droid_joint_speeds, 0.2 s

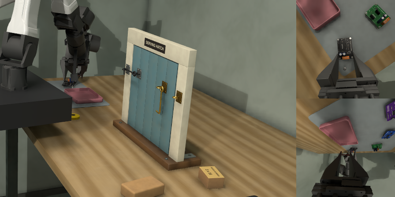R joints 32 15 139 -16 75 -18, 367 -72 89, 41 56 -72, -82 57 -2, 24. L joints 10 64 72 57 66 60, 438 127 18, -27 -36 -89, -80 61 -1, 44. Camera -350 -1433 483, 58 76 -29, 81 -58 9

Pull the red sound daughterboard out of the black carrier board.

[0.00, 0.00, 0.00, 0.00, 0.00, 0.00, 0.75, 0.00, 0.00, 0.00, -0.05, 0.00, 0.00, 0.07]
